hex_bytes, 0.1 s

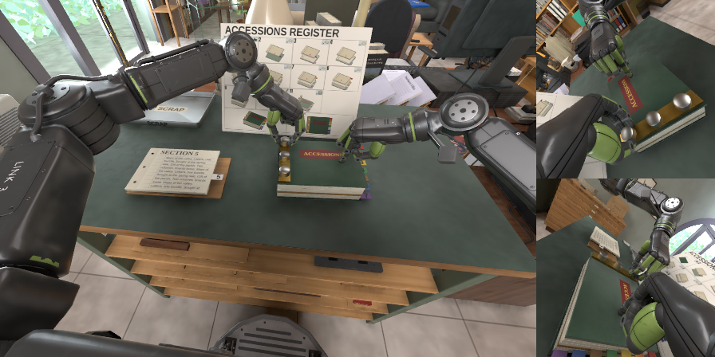R 186 361 379, -34 93 11, -89 -35 30, 0, tips 21 44 80, 17 49 125, 6 44 75, -10 40 66, -20 34 61. L 41 348 439, -1 100 0, -100 -1 4, 16, tips 15 -33 124, 24 -63 125, 6 -64 125, -10 -40 62, -21 -40 56. Base. Head 7 49. Camera 430, 0 75 66, 100 0 0

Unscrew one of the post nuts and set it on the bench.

800800800800800800FFF80080080080080080080080080080080080080080080080F7F97FF800803615FE38008008008008008008008008008018027E0800800800800800800800800
